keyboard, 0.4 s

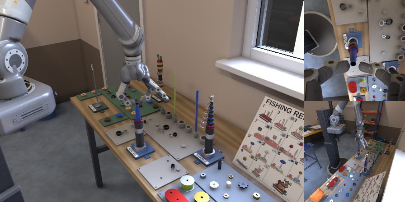R -82 528 1002, 2 100 0, 93 -2 38, 18, tips 0 -22 158, 30 113 166, 0 19 160, -30 116 164. Base. Camera 763, -2 46 89, 100 4 0

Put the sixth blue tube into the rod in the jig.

> d60 r20 w19 l1 x3 index 0 5 -3 middle 0 0 1 ring 0 4 -3
